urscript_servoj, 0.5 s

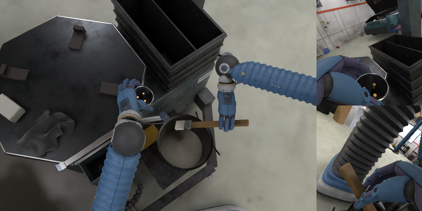R joints 66 21 -88 70 -67 103 71, 622 -62 425, -31 -9 -95, -91 31 26, 22, tips 16 26 145, 22 64 143, 6 63 142, -11 59 138. L joints 17 31 -12 121 20 -70 54, 705 259 614, 32 -38 -87, -92 -32 -20, 70, tips 15 0 146, 23 -84 143, 6 -86 143, -11 -84 137. Torso joints 324. Camera 389 277 1405, 34 -7 -94, -18 -98 1
servoj([1.1486, 0.3602, -1.5288, 1.2157, -1.1728, 1.8006, 1.2425]) # right
rq_move(206) # right
set_thumb([0.016, 0.026, 0.145]) # right
set_index([0.022, 0.064, 0.143]) # right
set_middle([0.006, 0.063, 0.142]) # right
set_ring([-0.011, 0.059, 0.138]) # right
servoj([0.2912, 0.5428, -0.2174, 2.1133, 0.3465, -1.2176, 0.9405]) # left
rq_move(101) # left
set_thumb([0.015, 0.000, 0.146]) # left
set_index([0.023, -0.084, 0.143]) # left
set_middle([0.006, -0.086, 0.143]) # left
set_ring([-0.011, -0.084, 0.137]) # left
set_torso([0.324])

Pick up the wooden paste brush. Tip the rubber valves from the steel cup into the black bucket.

servoj([1.1689, 0.4099, -1.5180, 1.1990, -1.0336, 1.8338, 1.5740]) # right
rq_move(238) # right
set_thumb([0.018, 0.065, 0.138]) # right
set_index([0.020, 0.039, 0.132]) # right
set_middle([0.005, 0.049, 0.137]) # right
set_ring([-0.011, 0.054, 0.136]) # right
servoj([0.3331, 0.5249, -0.4957, 2.2441, 0.2162, -1.3276, 0.7660]) # left
rq_move(135) # left
set_thumb([0.015, -0.033, 0.148]) # left
set_index([0.022, -0.058, 0.137]) # left
set_middle([0.006, -0.070, 0.138]) # left
set_ring([-0.011, -0.077, 0.136]) # left
